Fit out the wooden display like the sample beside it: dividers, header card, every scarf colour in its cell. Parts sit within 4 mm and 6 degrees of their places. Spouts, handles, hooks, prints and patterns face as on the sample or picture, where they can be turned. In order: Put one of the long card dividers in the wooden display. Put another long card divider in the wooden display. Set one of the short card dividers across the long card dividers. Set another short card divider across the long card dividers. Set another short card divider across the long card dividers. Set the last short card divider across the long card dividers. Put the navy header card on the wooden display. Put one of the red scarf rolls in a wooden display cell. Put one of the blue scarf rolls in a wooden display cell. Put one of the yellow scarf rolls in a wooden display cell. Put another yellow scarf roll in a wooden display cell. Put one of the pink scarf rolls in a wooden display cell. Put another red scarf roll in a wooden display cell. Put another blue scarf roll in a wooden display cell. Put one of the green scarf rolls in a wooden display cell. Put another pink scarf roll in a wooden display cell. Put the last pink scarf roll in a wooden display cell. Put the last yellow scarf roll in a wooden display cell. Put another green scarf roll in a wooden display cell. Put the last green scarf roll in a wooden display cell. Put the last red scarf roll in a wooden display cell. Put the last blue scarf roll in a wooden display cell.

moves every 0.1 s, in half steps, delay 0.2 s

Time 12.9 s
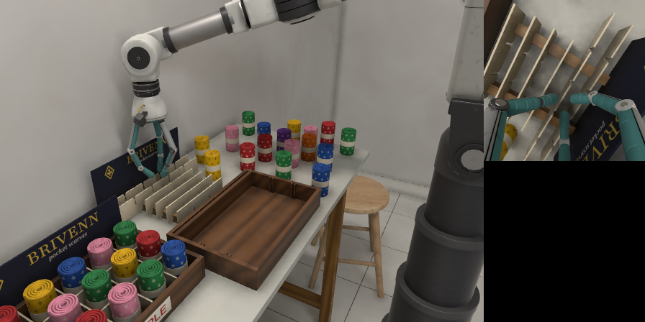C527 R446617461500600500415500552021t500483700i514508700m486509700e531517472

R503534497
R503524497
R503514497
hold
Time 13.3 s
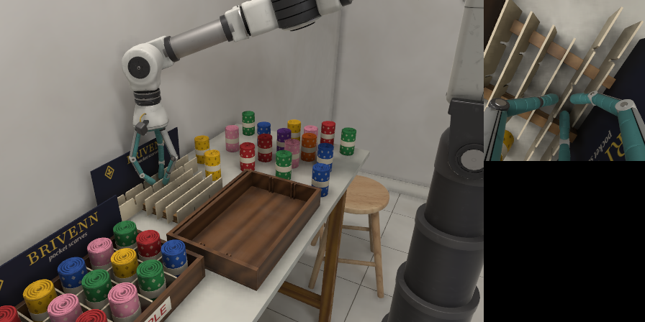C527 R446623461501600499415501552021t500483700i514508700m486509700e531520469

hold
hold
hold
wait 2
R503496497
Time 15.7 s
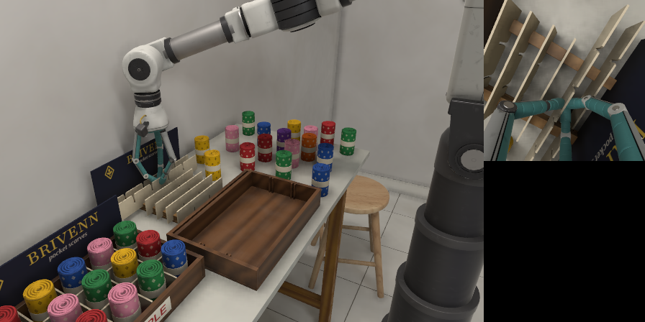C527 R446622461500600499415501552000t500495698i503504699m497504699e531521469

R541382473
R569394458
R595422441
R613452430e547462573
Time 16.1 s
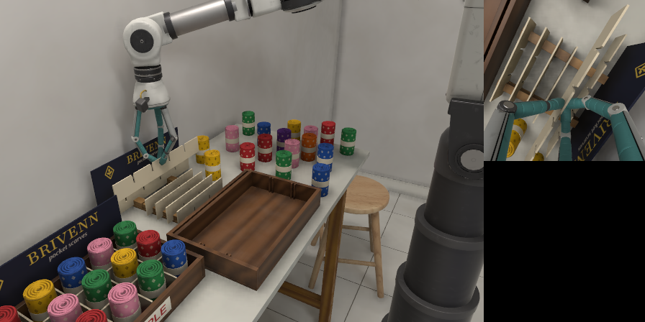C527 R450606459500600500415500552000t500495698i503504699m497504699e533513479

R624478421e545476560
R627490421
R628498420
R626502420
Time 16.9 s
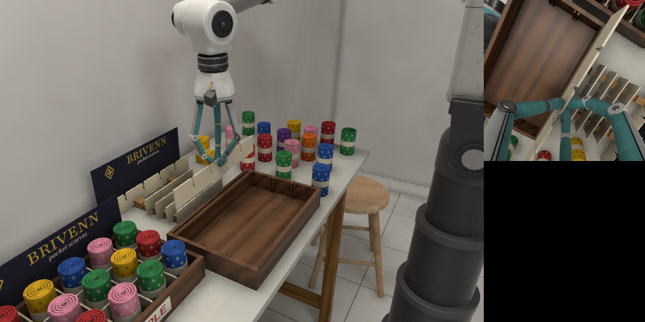C527 R489599435500600500415500552000t500495698i503504699m497504699e547504498

R595546438
R574556452
R545554468
R522538485
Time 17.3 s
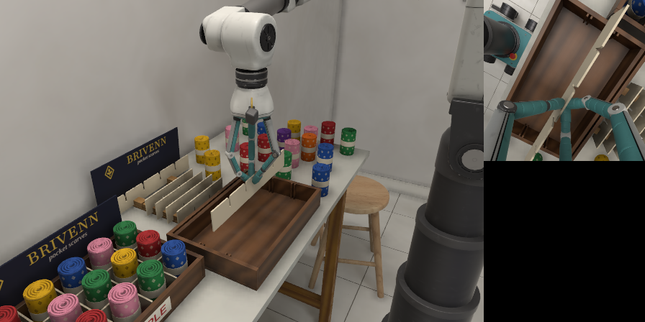C527 R506605425500600500415500552000t500495698i503504699m497504699e549507499

R508522494
hold
hold
hold
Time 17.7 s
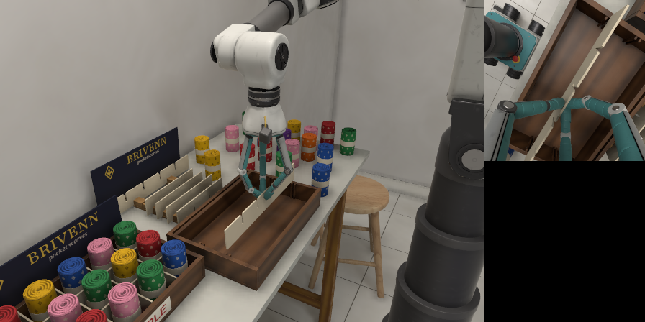C527 R511611422500600499415501552000t500495698i503504699m497504699e549512498

hold
hold
R500498497
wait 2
R501502496503500503500
R504504496503500506500
R504506496505500507500
R504506496505500507500
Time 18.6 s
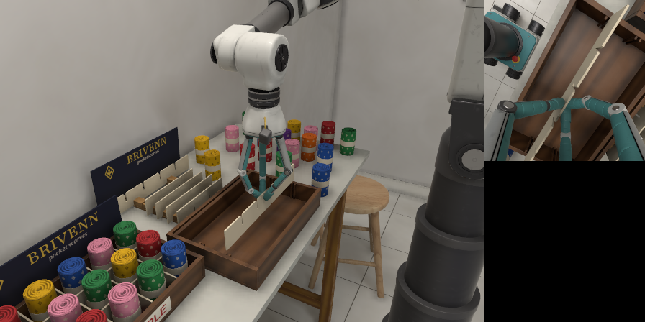C527 R511611422500600500415500552000t500495698i503504699m497504699e549512498

R503510497
R503512497
R500510497
R499508499
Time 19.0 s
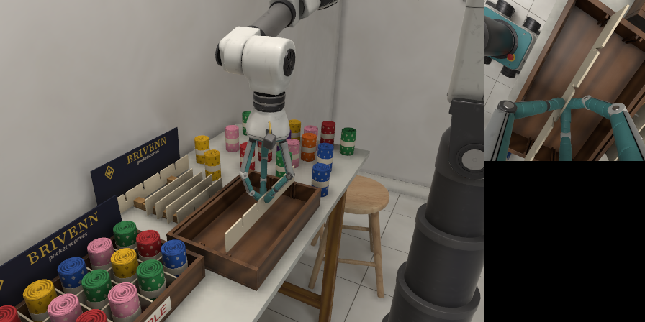C527 R511613422496600502415496552000t500495698i503504699m497504699e548513497

R500504497
R504504496
hold
R504502496
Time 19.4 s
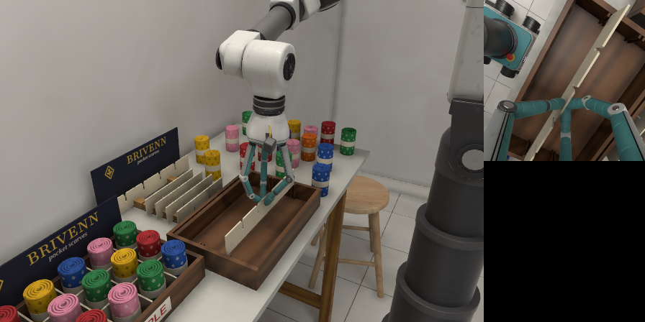C527 R511614422497600502415496552000t500495698i503504699m497504699e548514497

R500504497
R499506499
hold
hold
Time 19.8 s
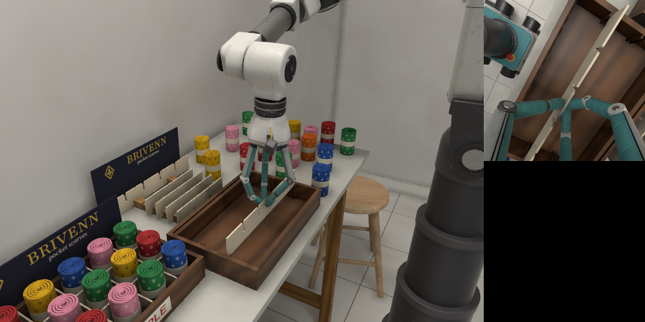C527 R511615422496600502415496552000t500495698i503504699m497504699e548514497

hold
R501510499
R501520499
R503532497
R501536496
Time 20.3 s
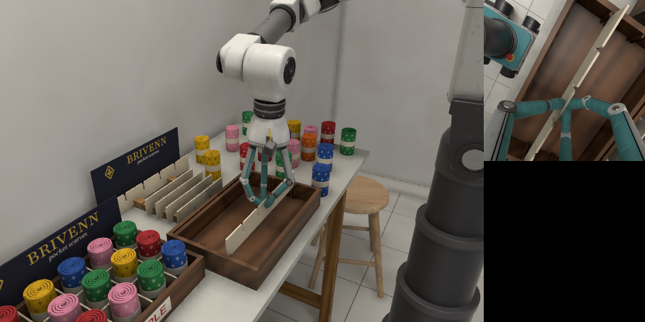C527 R511616422496600502415496552000t500495698i503504699m497504699e548515496

R501534496
R501530499
R501522499
R501514499
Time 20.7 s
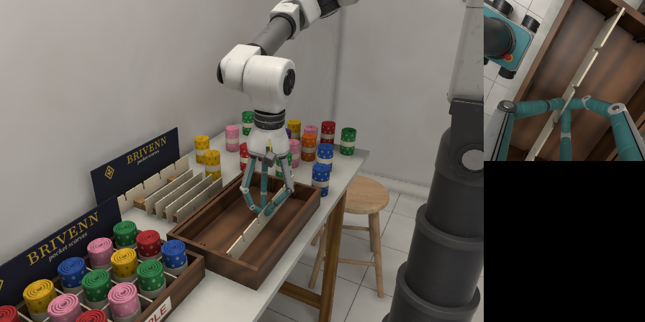C527 R511622421497600502415496552000t500495698i503504699m497504699e548518495

R500506497
hold
hold
Rt500518492i477486488m523486488
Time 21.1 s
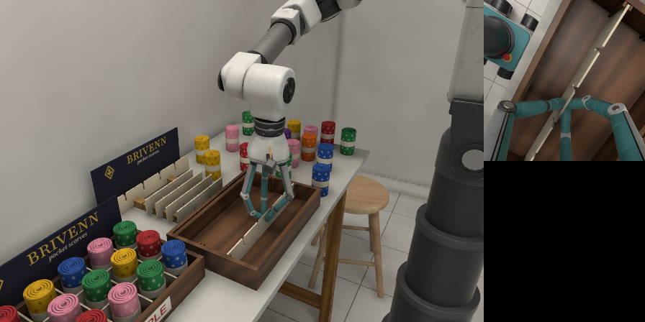C527 R511625422496600502415496552000t500495698i503504699m497504699e549519495

Rt500501500i500500501m500500501
Rt500499500i501500500m499500500
Rt500499500i501500500m499500500
Rt500499499i501500499m499500499
Rt500498499i502500499m498500499
Rt500491501i507503500m493503500
Rt500489501i508503500m492503500
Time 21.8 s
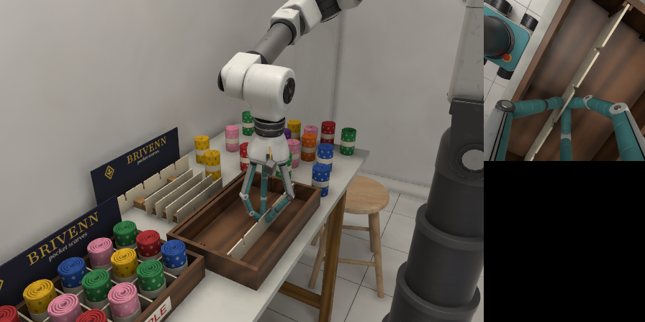C527 R511625422496600502415496552004t500492698i506506699m494506699e549520495

Rt500494501
Rt500500501i503500500m497500500
R500492497
R500482497t500501500
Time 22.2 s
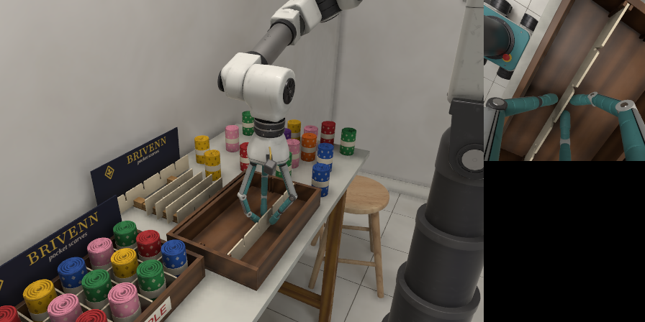C527 R511625422496600502415496552020t500482699i513509699m487509699e549520495

R490468505
R471456517501500501500
R445456533502500504500
R417466549503500506500
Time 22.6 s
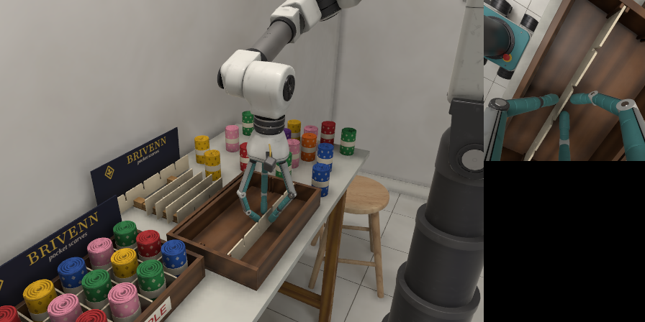C527 R511623422496600502415496552020t500484699i514508699m486508699e549518495

R399480559503502506500
R389490564503502506500
R387496567505500507500
R387498567505500507500
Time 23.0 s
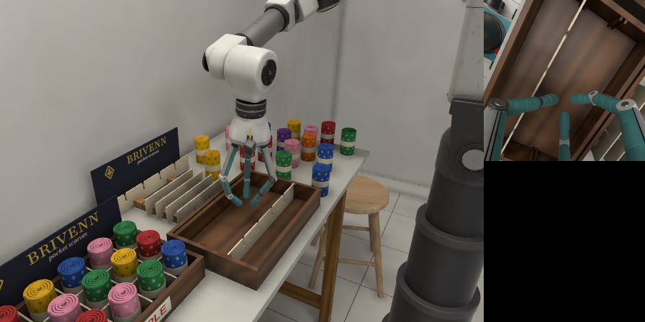C527 R499617429494600503415493552020t500484699i514508699m486508699e548514497

R387498567505500507500
R387498567505500507500
R388498565505500507500
R389498564505500507500
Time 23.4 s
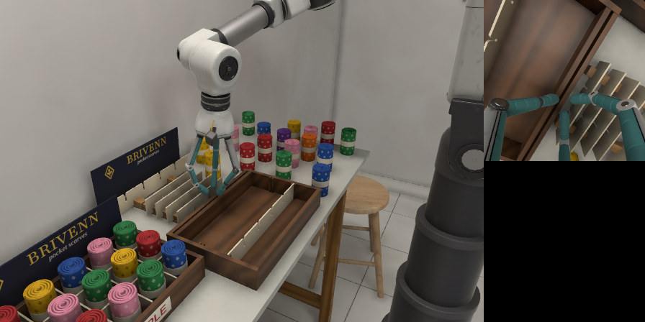C527 R480617441491599505415490552020t500484699i514508699m486508699e546513495

R391498565505500507500
R394498565505500507500
R398498561505500507500
R403496558505500507500
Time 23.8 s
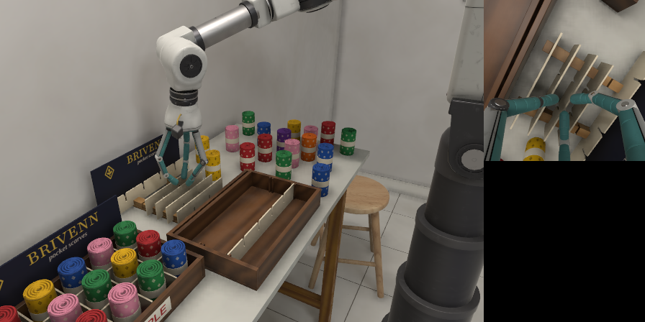C527 R463617451489599507416487552020t500484699i514508699m486508699e541514489

R420498546505500507500
R441496535
R464498521
hold
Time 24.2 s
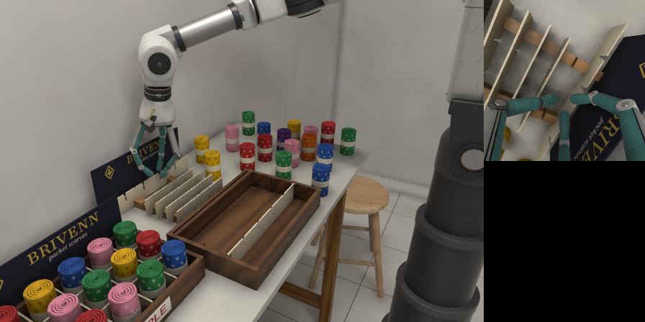C527 R444617462486599509416483552020t500484699i514508699m486508699e535515480

hold
hold
hold
hold
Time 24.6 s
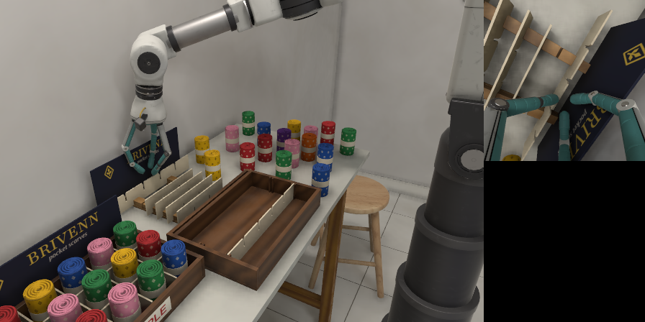C527 R439617466484598510416482552020t500484699i514508699m486508699e533516477

hold
hold
R501504496
R503512497
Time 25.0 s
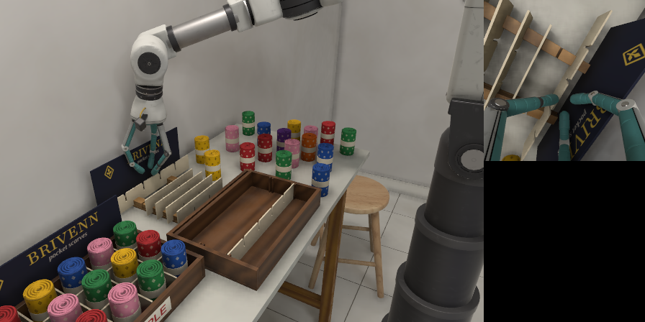C527 R439617465484598510416481551020t500484699i514508699m486508699e534516477

R504526496
R503534497
R501534496
R500526497
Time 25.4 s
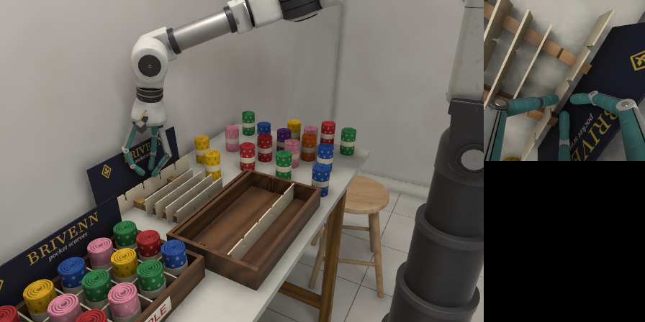C527 R439619465484598510416481552020t500484699i514508699m486508699e533517476

R503514497
hold
hold
hold
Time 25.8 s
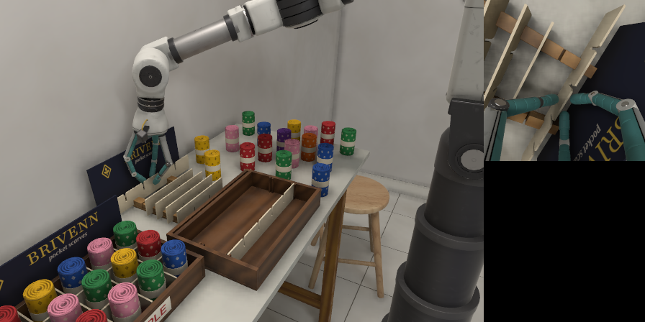C527 R439624465484598510416481552020t500484699i514508699m486508699e533520474

Rt500502500i499499500m501499500
Rt500504500i497498500m503498500
Rt500504500
Rt500504500i497498500m503498500
Rt500504500i497498500m503498500
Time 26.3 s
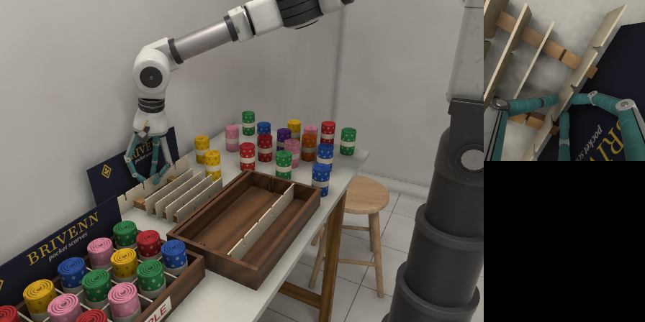C527 R440624465484598510416481551019t500485699i514508699m486508699e533520474

Rt500504500i497498500m503498500
Rt500504500i497498500m503498500
Rt500499500i496498500m504498500
Rt500499500
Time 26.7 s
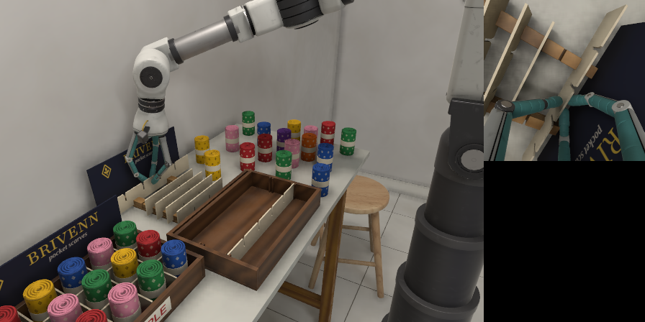C527 R440624465484598510416481551009t500490699i510506699m490506699e533520474

Ri496497500m504497500
Ri496497500m504497500
Ri496497500m504497500
Rt500515494i484491492m516491492
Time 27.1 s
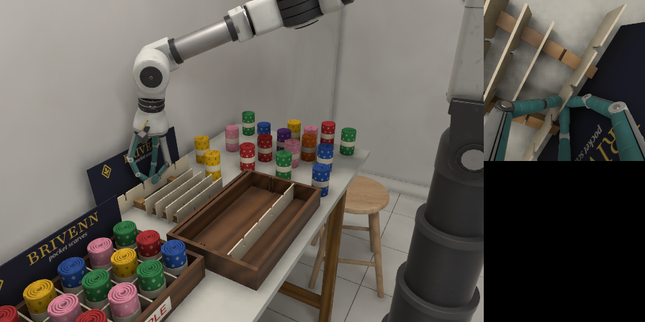C527 R440624465484598510416481552004t500489700i506504700m494504700e533520474

Rt500528487i468482480m532482480
R500496497t500538480i456475469m544475469
R500484497t500536482m542475470
R503466497
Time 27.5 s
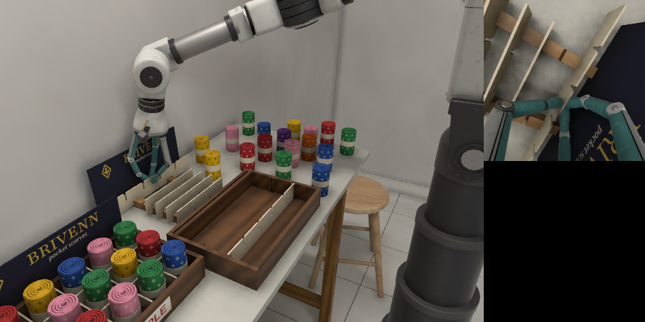C527 R440624465484598510416481552000t500493698i503502699m496502699e533520474

R508434494t500534483i458475470
R519408488
R546396471
R572402455499500499500
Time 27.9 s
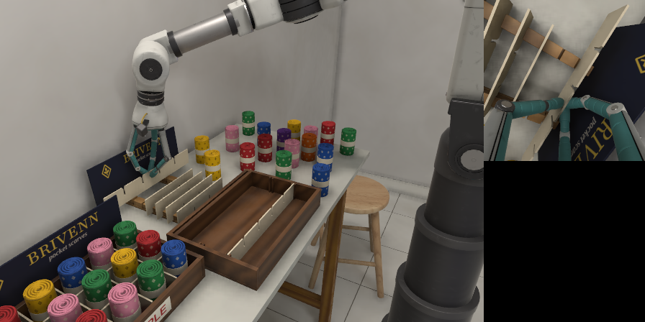C527 R440618465484598510416481552000t500494697i503503699m497503699e534518476

R599422439498500496500
R613444430
R622466424497500494500
R624482421
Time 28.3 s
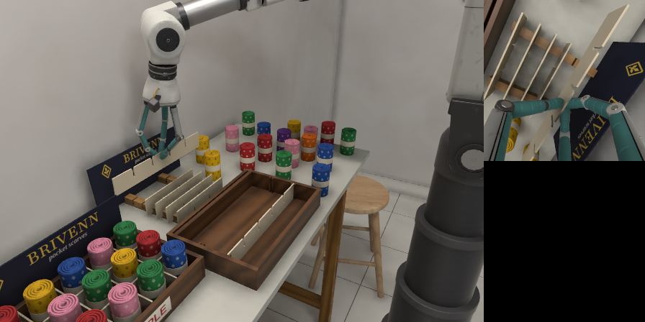C527 R452603458484598510416481551000t500494697i503503699m497503699e539507488

R624494421497500494500
R624502421
R623508423497500494500
R617516426
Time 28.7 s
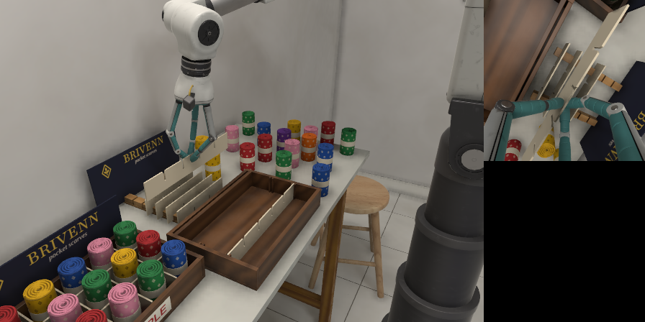C527 R472600445486599508416483552000t500494697i503503699m497503699e545503496

R608532433497500494500
R592546441
R563550458
R536542473500500497500
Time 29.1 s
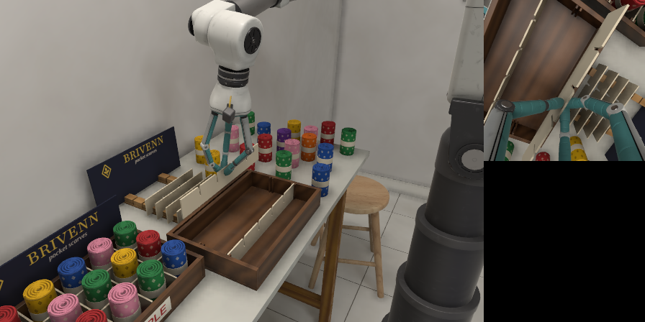C527 R491604434487599507416486552000t500494697i503503699m497503699e548504499

R517528488
hold
hold
hold
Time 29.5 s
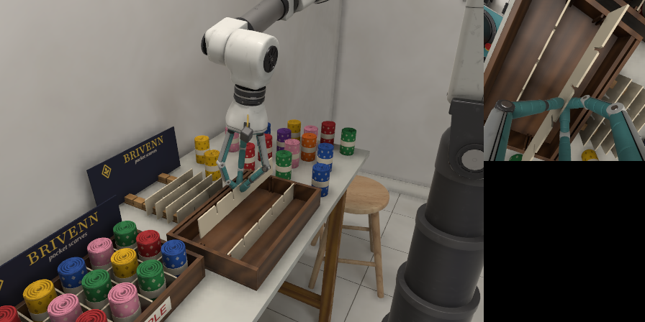C527 R498611430489599507416487552000t500494697i503503699m497503699e548509497

hold
R500502497501500501500e499492501
R500504497502498504500e499496499
R501506496505498507500
R501506496505498507500
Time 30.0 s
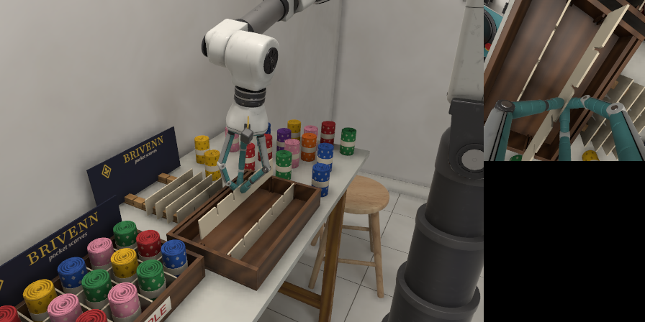C527 R498611430489599507416487552000t500494697i503503699m497503699e547509497

R503510497503500506500
R500512497
R500510497
R499508499
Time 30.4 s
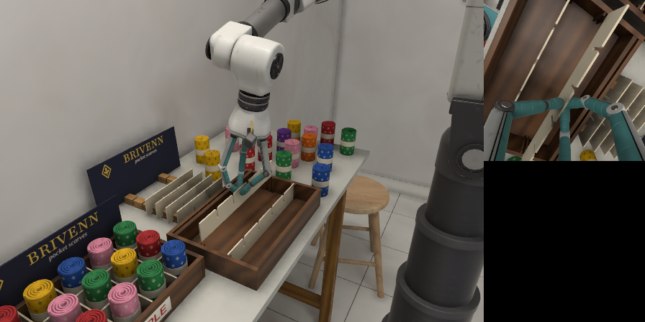C527 R498613430485598509416483551000t500494697i503503699m497503699e547509497

R501504499
R504502496
R504502496
R504502496
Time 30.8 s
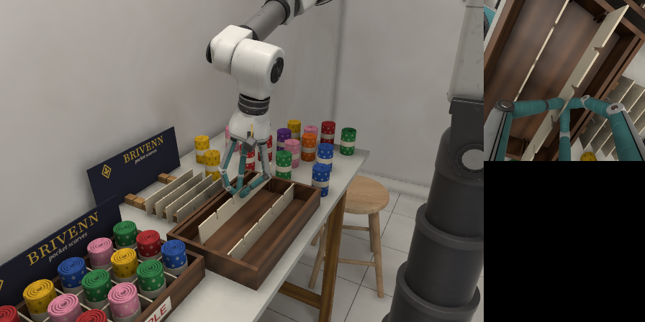C527 R498614430485598509416482551000t500494697i503503699m497503699e547510496

R503504497
R500506497
R499506499
hold
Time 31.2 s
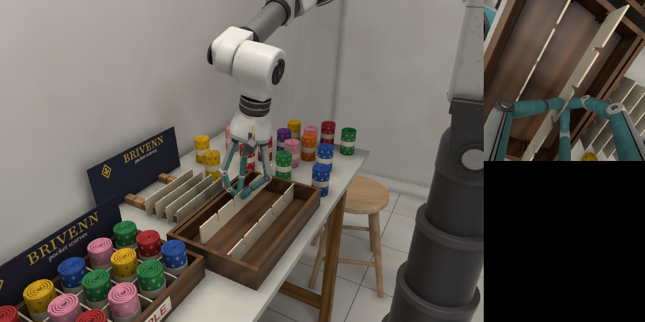C527 R498615430485598509416482551000t500494697i503503699m497503699e547511496

hold
hold
R501508499
R501520499
R501532499
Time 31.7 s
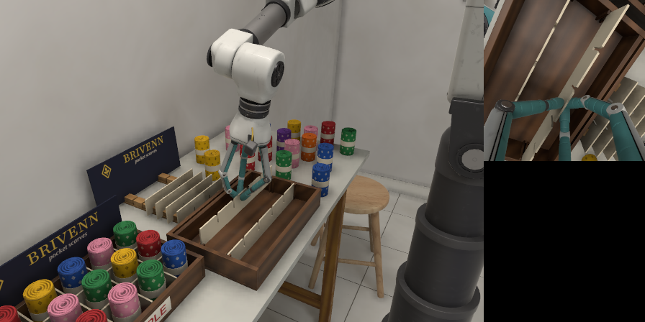C527 R498616430485598509416482551000t500494697i503503699m497503699e547511496

R500536497
R501532496
R500528497
R501520499
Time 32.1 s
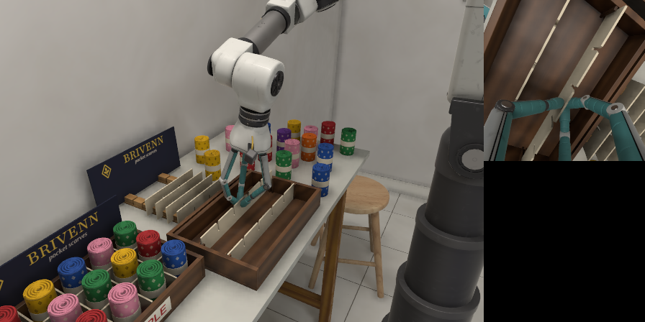C527 R498621430485598509416483551000t500494697i503503699m497503699e547514495

R501514499
hold
hold
hold
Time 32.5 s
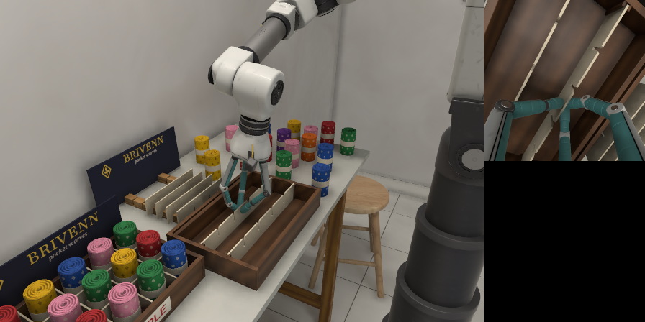C527 R498625430485598509416482551000t500494697i503503699m497503699e547516494

Rt500530485i462477474m538477474
Rt500515494i480488488m520488488
Rt500497500i503501498m497501498
Rt500490502i511505501m489505501
Rt500489503
Rt500492502i508504502
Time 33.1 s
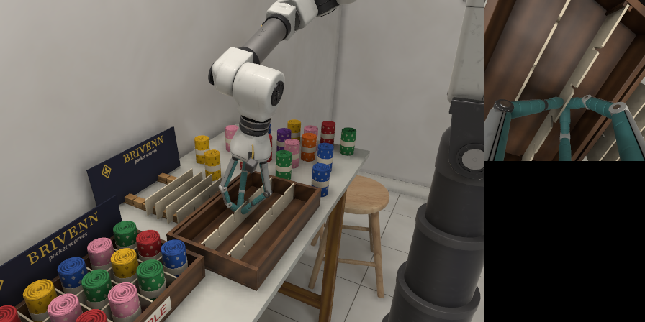C527 R498625430485598509416482551002t500491697i505504698m495504697e547516494

Rt500498500i503501500
Rt500501500
R500492497
R500482497t500501500
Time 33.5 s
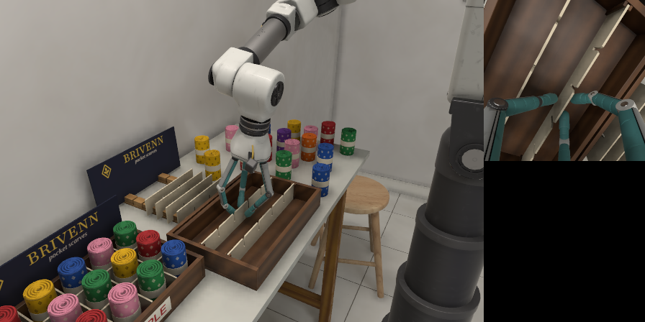C527 R498625430485598509416482551021t500482700i515508699m486508700e547516494

R490466505499500499500
R472452515497500494500
R443452532495500490500
R413466550492500485500
